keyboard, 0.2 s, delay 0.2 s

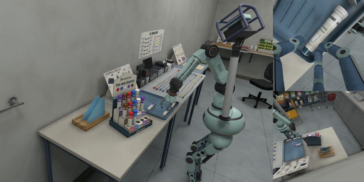R 333 779 1417, -9 98 18, 94 14 -32, 22, tips 0 -40 147, 8 4 147, -8 4 147. Base. Camera 853, 4 41 91, 99 -11 0

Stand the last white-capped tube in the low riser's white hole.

> d5 f2 w6 k2 e3 l1 x1
